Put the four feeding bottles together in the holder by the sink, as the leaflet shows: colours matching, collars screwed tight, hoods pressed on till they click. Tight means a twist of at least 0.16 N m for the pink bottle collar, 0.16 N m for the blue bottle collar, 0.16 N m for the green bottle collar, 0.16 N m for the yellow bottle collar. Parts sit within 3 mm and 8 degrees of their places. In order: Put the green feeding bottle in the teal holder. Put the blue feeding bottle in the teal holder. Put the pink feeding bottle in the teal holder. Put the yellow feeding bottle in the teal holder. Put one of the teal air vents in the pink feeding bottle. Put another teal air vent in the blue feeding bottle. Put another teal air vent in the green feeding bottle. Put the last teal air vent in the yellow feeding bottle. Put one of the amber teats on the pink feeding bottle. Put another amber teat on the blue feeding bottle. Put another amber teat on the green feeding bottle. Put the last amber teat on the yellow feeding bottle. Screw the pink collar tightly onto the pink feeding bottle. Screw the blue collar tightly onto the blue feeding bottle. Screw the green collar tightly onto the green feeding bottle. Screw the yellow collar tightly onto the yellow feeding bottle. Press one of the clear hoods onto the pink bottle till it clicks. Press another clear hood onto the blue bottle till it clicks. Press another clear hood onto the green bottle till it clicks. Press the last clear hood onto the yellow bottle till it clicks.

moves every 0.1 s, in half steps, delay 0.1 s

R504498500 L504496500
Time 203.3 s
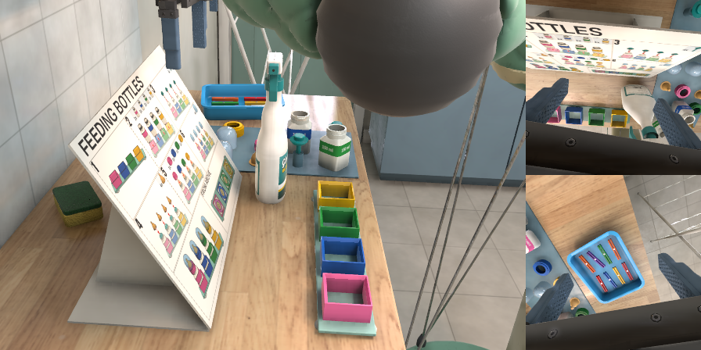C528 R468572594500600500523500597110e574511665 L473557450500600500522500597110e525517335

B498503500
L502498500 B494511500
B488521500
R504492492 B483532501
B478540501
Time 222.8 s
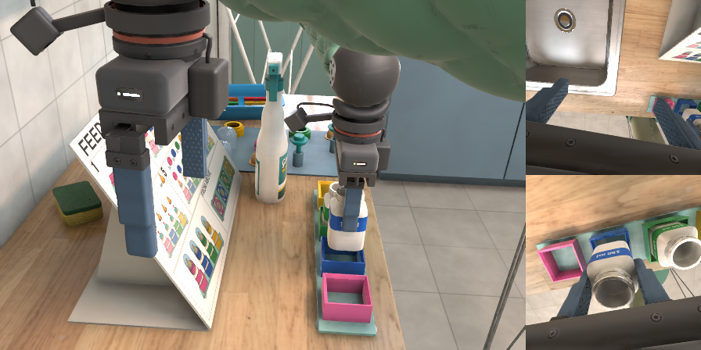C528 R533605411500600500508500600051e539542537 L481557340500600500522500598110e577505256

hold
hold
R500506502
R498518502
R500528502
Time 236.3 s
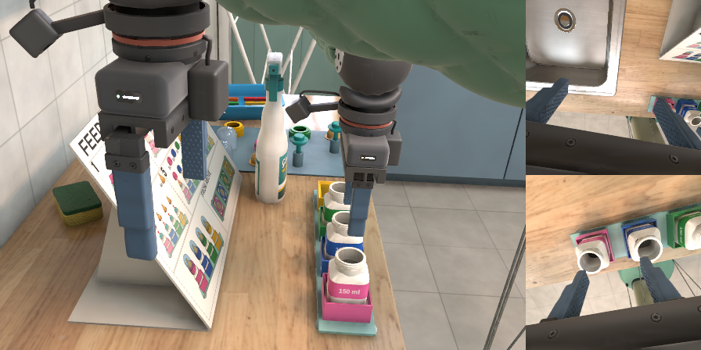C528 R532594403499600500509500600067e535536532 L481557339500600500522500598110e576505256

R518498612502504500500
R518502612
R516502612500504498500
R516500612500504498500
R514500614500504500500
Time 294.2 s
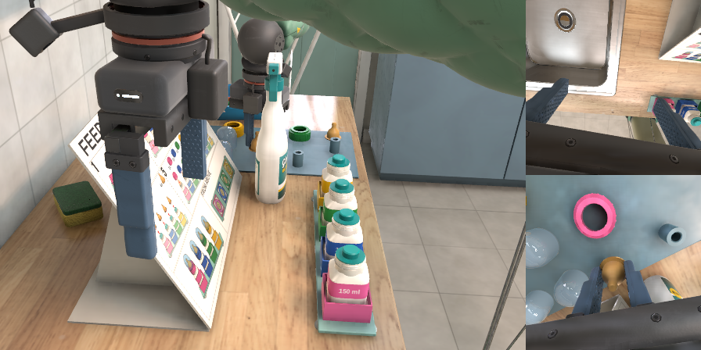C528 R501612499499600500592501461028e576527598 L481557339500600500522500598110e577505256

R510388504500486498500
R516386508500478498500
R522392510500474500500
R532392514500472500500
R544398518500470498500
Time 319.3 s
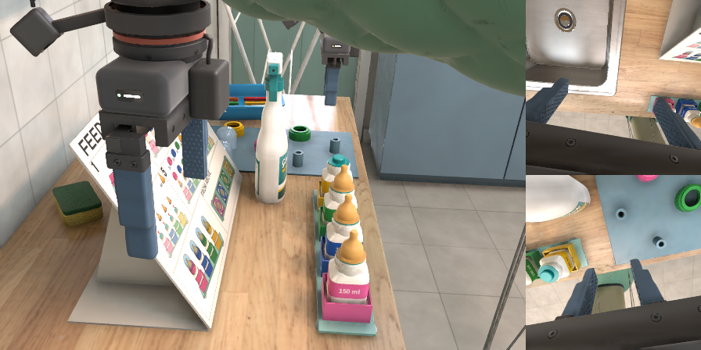C528 R532589494500600500508500600044e585510608 L482557339500600500522500598110e577505256

R422512574
R408510554
R400510536
R392508522
R390508512
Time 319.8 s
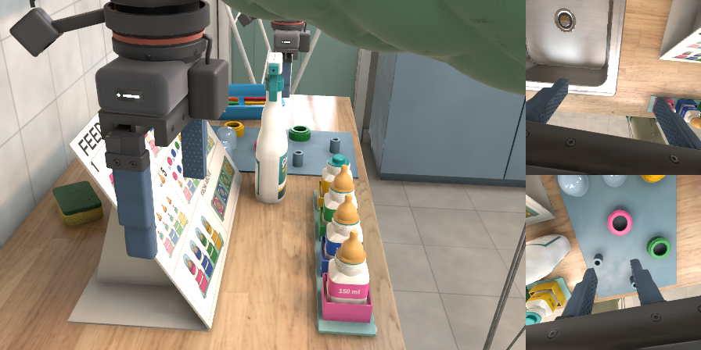C528 R508592510500600500508500600044e582510606 L481557339500600500522500598110e577505256

R392508506e436506450
R392508504
R392508500
R392510498
R388510494
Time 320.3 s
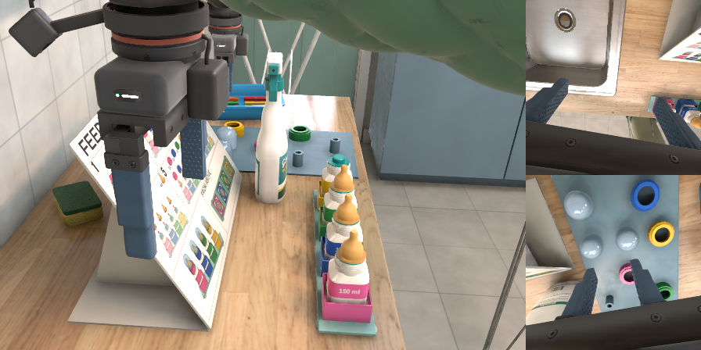C528 R475596511501600500508500600044e567512594 L481557339500600500522500598110e577504256

R390510492
R390510488
R394512486
R392514480
R396516478
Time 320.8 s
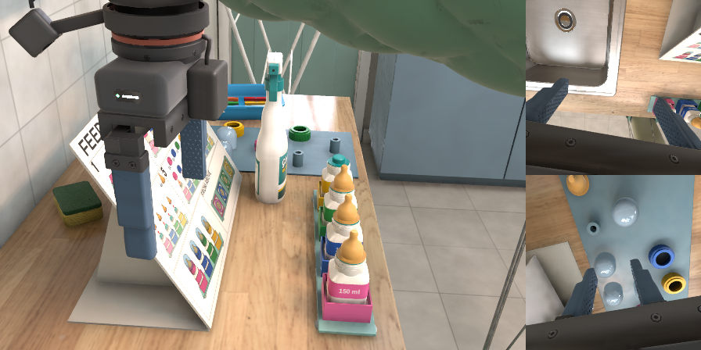C528 R448599508501600500508500600044e550516573 L481557339500600500522500598110e577504255

R400526478
R410538482
R438546486
R466544492
R488530498
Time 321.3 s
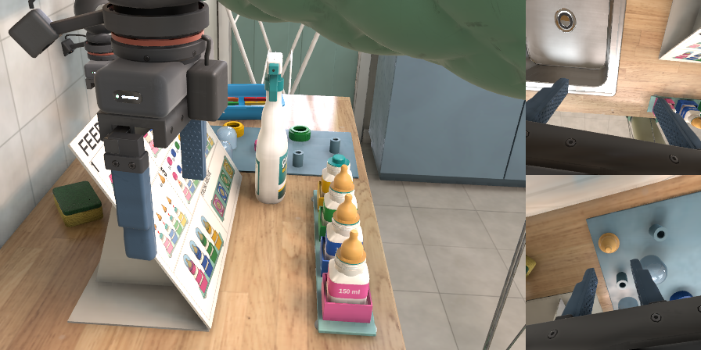C528 R424609503501600500508500600044e539523550 L481557339500600500522500598110e577504256

hold
hold
hold
hold
hold
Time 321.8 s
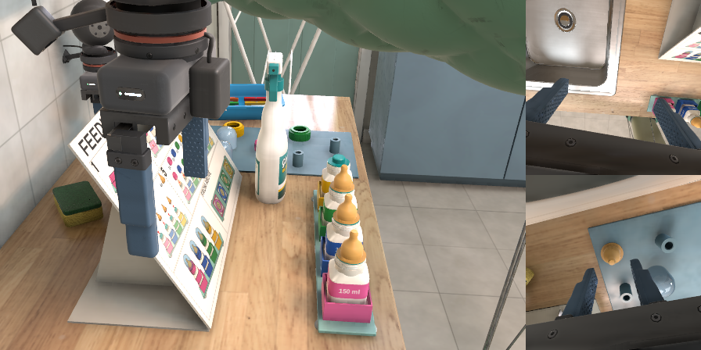C528 R423612503500600500508500600044e539524549 L482557339500600500522500598110e577504255

R502498498
hold
hold
hold
R504514502
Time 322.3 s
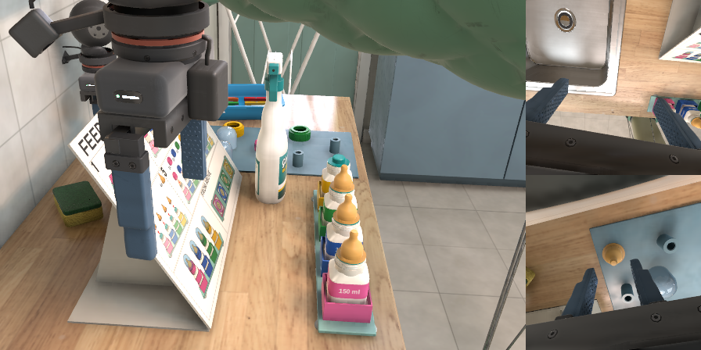C528 R423612503500600500508500600044e538524549 L481557339500600500522500598110e577504255

R504532502
R504546500500498500500
R502550502
R504542502
R504526502
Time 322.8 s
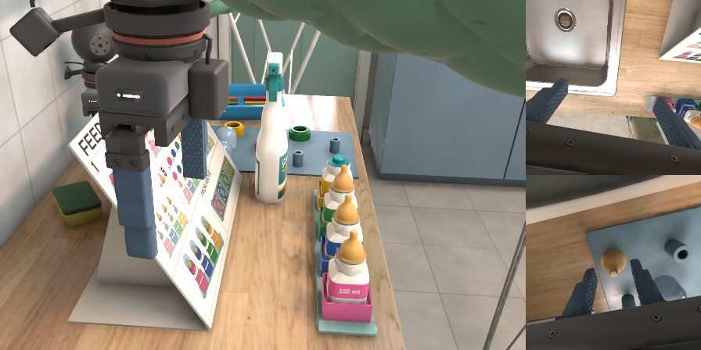C528 R423623503500600500507500600044e538531545 L481557339500600500522500598110e577504255

R504512500
R504504502
hold
R504496502500500500480
hold
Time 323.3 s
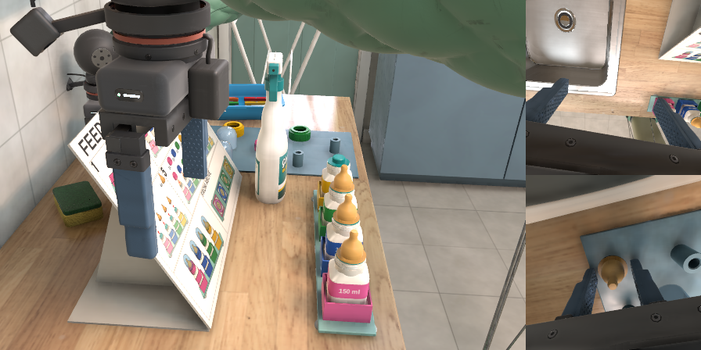C528 R423626503500600500507500600044e538532544 L481557339500600500522500598110e577504255

R502496500
hold
hold
R504496502500500500495
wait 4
R504496502
hold
R504494504
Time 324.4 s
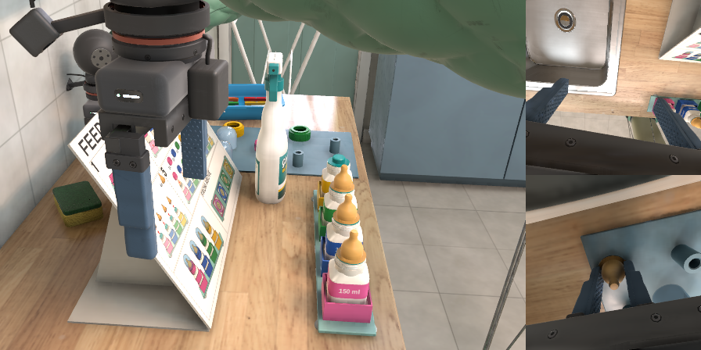C528 R423626503500600500507500600028e538532544 L481557339500600500522500598110e577504255

hold
R504496502
hold
R504482500
R504456500
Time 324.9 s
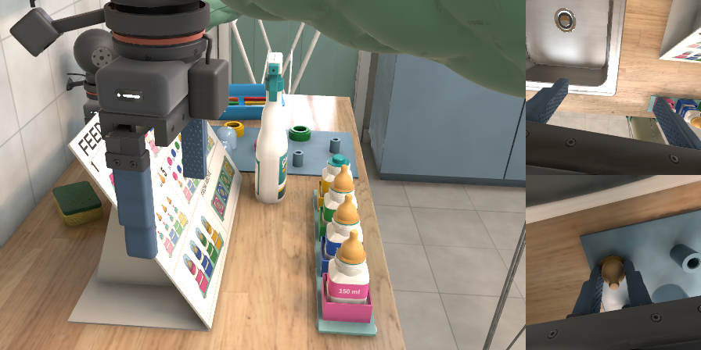C528 R423625503500600500507500600028e538531545 L481557339500600500522500598110e577504255

R504428502
R506406504
R522398506
R552412508e512456546
R580432516
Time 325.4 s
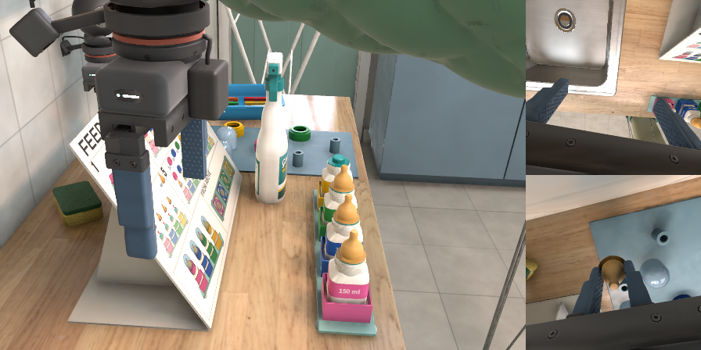C528 R428603504500600501507499600028e541518558 L481557339500600500522500598110e577504255

R598456518
R610476518
R612488518
R612496516
R612498514
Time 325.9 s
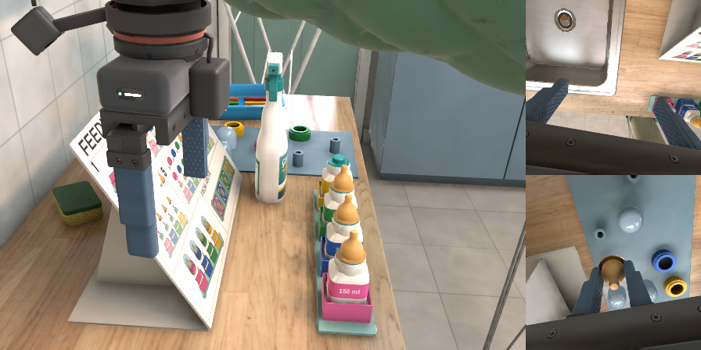C528 R456596508499600500507500600028e556513582 L481557339500600500522500598110e577504255

R612498510
R616496506
R616496502e546496546
R612498500
R614498498
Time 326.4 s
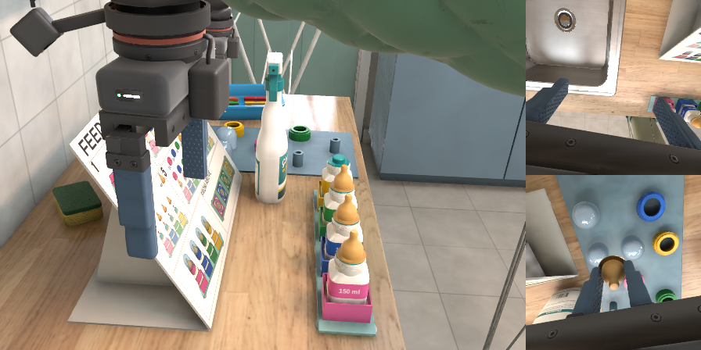C528 R485595509499600500507500600028e572511598 L481557339500600500522500598110e577505255

R614498494
R616498490
R614498486e536504526
R612496480e530500522
R608496474e522506514
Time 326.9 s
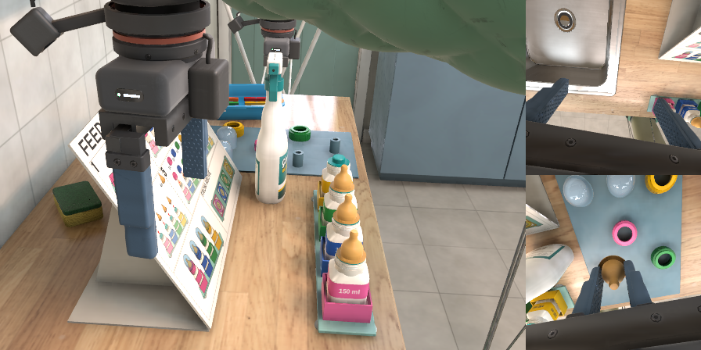C528 R518594505500600500507500600028e584511608 L481557339500600500522500598110e577504256

R604498460e510508508
R596496444
R576494428
R556494410
R530494400
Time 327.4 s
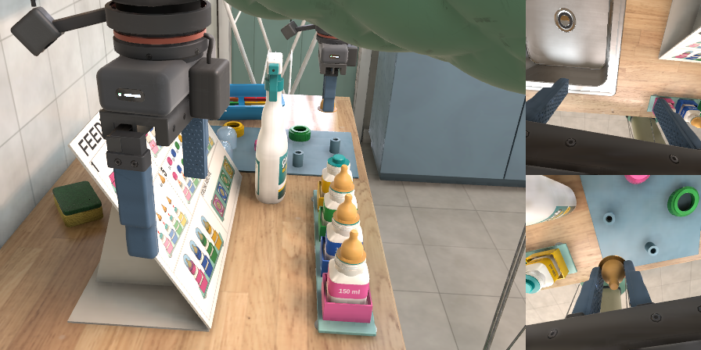C528 R537594489500600500507500600028e580514604 L482557339500600500522500598110e577505256

R510496394
R498498394e410518414
R494500396e414516410
R494504408498502502500
R498514432
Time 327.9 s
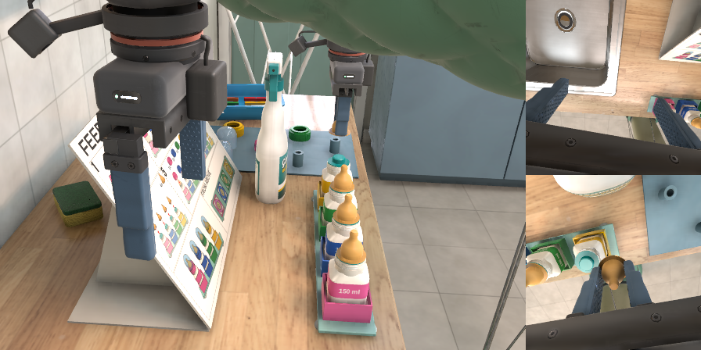C528 R536594461500600500508499600028e558519583 L481557339500600500522500598110e577505256

R500514460
R502506484
hold
hold
hold
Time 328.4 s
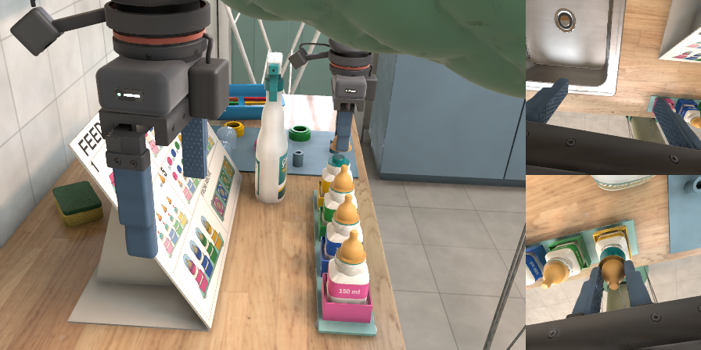C528 R536596456500600500508500600028e555521579 L481557340500600500522500598110e577505256

hold
R502498500
hold
R502500502
hold
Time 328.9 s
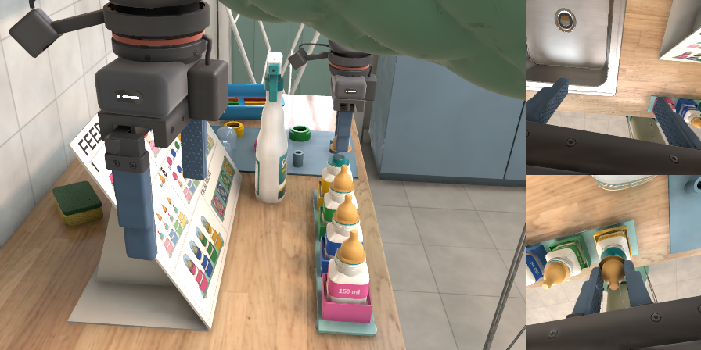C528 R536597455500600500508500600028e555521578 L481557339500600500522500598110e577505256

R502498502
hold
hold
R502506502
R504516502
R504520502
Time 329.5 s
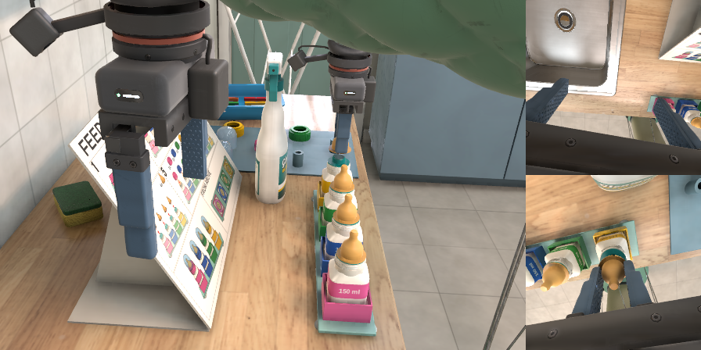C528 R536599455500600500508500600028e555523578 L481557339500600500522500598110e577505256

R502516500
R502512500500498500500
R502508502
R502504502500500500500
R504502502500500500516
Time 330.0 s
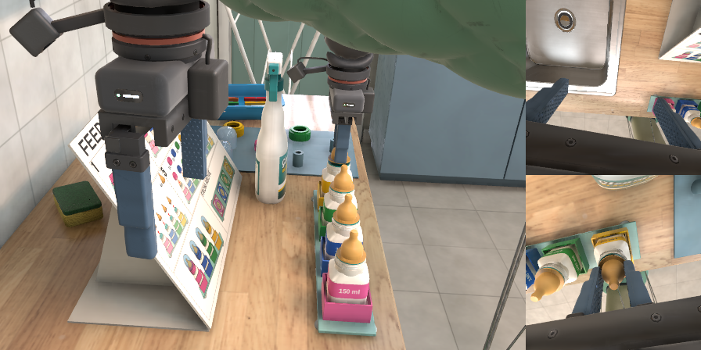C528 R536602455500600500507500600028e555525578 L481557339500600500522500598110e577505256

hold
hold
hold
hold
hold
R502472500
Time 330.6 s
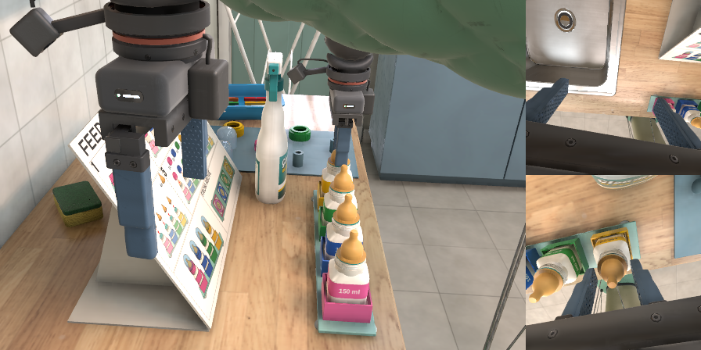C528 R536603455500600500507500600044e555525578 L481557339500600500522500598110e577505256

R502444504
R498422520
R496420540500498500522
R490446570500494500500
R486480596500490500500
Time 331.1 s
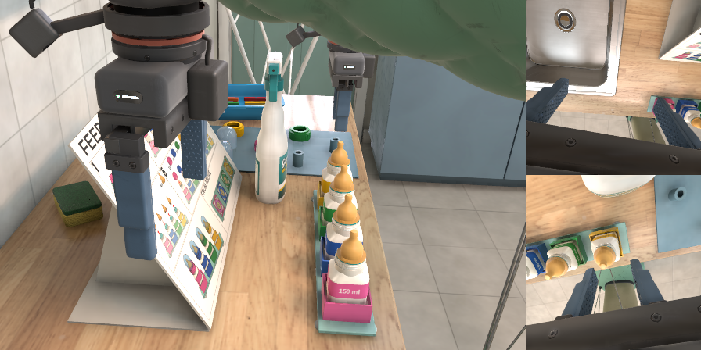C528 R534586463500600500505500600047e560514586 L481557339500600500522500598110e577505256

R484504610500488500500e568482572
R486518608500486500500e566488562
R492528606500484500500e570496560
R494536600500482500500
R480540594502482500500
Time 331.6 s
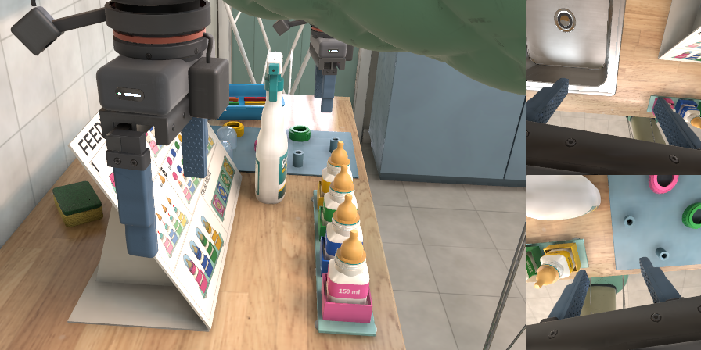C528 R530593494500600500489500599066e581512605 L481557339500600500522500598110e577505256

R458540582502484500500
R434534570500486500500
R420530562500486500500
R418534554500490502500e484508488
R430542544500494502500e476510482
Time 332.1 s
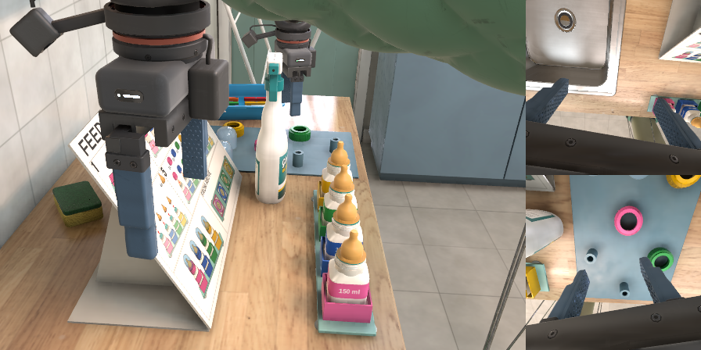C528 R513602510501600500478500598066e585513608 L481557339500600500522500598110e577505256

R452550530e478520482
R476548516
R494530508
hold
hold
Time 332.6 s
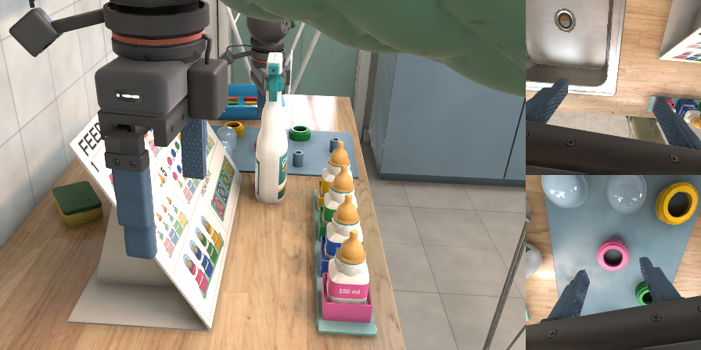C528 R506612514500600500477500597066e583517606 L481557339500600500522500598110e577505256

hold
R502516500
R502534500
R502548500
R502552502
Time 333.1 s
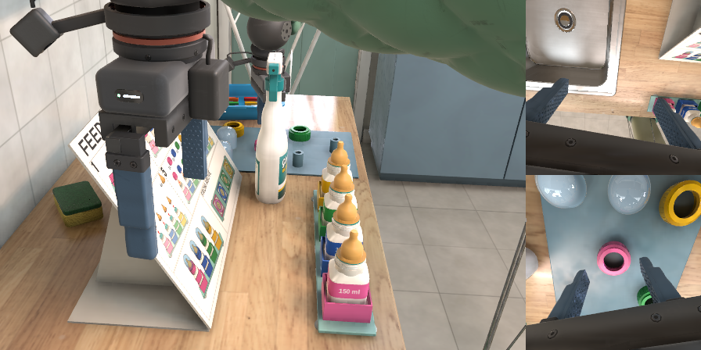C528 R505618514500600500477500597066e583520605 L481557339500600500522500598110e577505256

R504544502
R504530500
R504514500
R502504502
hold
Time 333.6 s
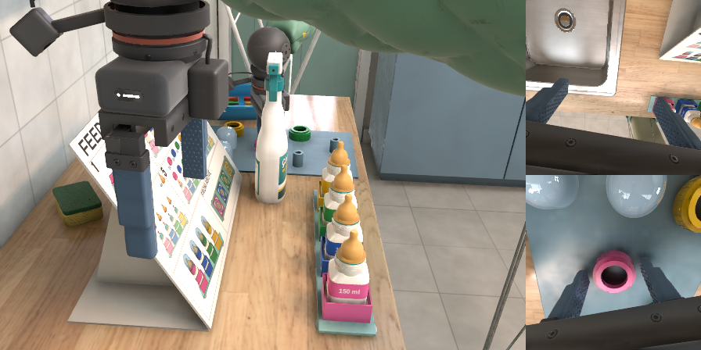C528 R506626514500600500477500597066e582524604 L481557339500600500522500598110e577505256

hold
R502498502500500500474
hold
hold
R504496500
hold
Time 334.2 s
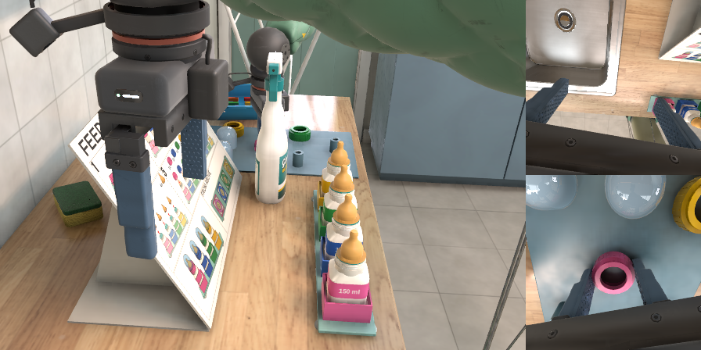C528 R506626514500600500477500597049e582524604 L481557339500600500522500598110e577505256

hold
R502498502
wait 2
R502472502
R502442502
R504414502
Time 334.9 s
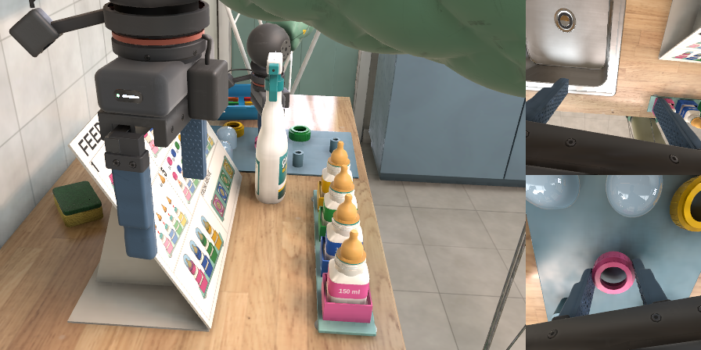C528 R505620514500600500477500597049e583521605 L481557339500600500522500598110e577505256

R506400498500498500500e496454506
R508392496500492500500
R516396492500484500500
R538410476500476500500
R562432458500470498500
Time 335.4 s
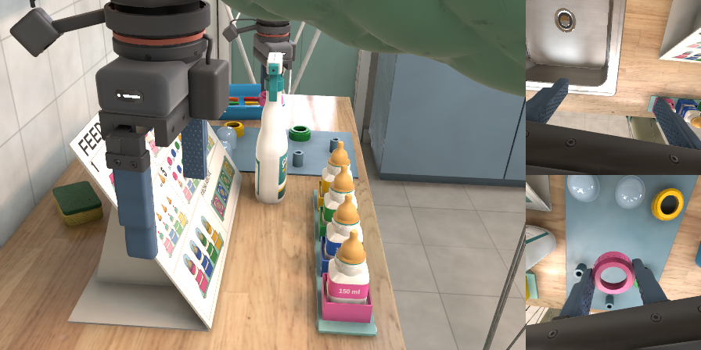C528 R510595511499600500466500594049e585509609 L481557339500600500522500598110e577505256

R576454448500464500500
R580474444500464500500e486488492
R578486440500464498500
R574490434500462498500
R564496426500464498500
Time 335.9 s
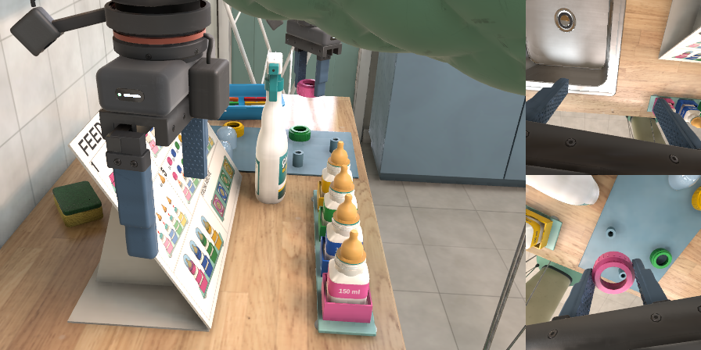C528 R531587493500600500434499575049e582506607 L481557339500600500522500598110e577505256

R554496414500464500500
R538494404500464500500
R522494400498468500500e418506426
R510496392498474500500e410504412
R498496394500482500500
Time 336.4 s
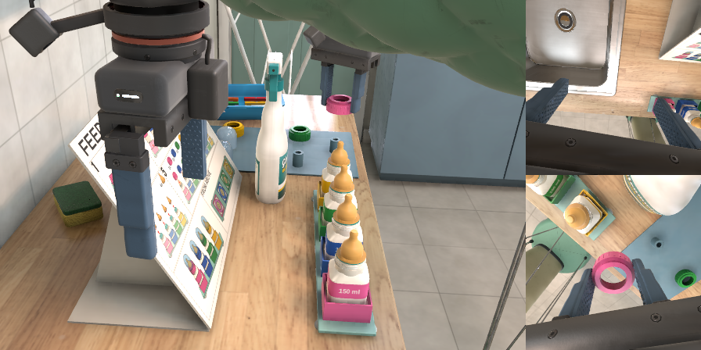C528 R538587469500600500417500555049e563507590 L481557339500600500522500598110e577505256

R490496396500490500500
R482498396
R482498394
R482496394
R482496394
